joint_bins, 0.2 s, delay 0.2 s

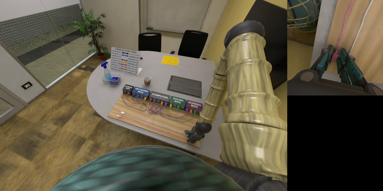R joints 111 27 -15 132 -12 23 99, 361 -423 40, 0 0 -100, 88 -47 0, 23. Torso joints 794. Camera 128 -12 890, 65 -10 -75, -15 -99 0

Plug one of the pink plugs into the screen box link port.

126 127 129 127 127 129 130 53 128
